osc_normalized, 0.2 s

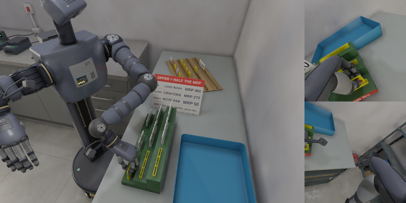R 370 -360 1155, 0 0 -100, 98 -17 0, 96, tips 15 -12 123, 21 106 124, 4 106 125, -13 107 122, -28 104 102. L 544 -128 928, 14 -11 -98, -88 -47 -8, 0, tips 15 -40 124, 24 -55 125, 6 -54 125, -10 -43 56, -22 -42 51. Base. Camera 884 -344 1641, -51 55 -66, 74 67 -1

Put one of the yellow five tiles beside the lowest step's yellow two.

[0.000, 0.000, 0.000, 0.000, 0.000, 0.000, -1.00, 0.000, 0.000, 0.000, 0.000, 0.000, 0.000, 0.000, 0.000, 0.000, 0.000, 0.000, 0.000, 0.000, 0.000, 0.000, 0.001, 0.002, -0.004, 0.000, 0.000, 0.000, 1.00, -0.005, 0.022, 0.008, 0.004, -0.012, 0.007, 0.001, -0.009, 0.005, 0.000, 0.000, 0.000, 0.000, 0.000, 0.000, 0.000, 0.000, 0.000]
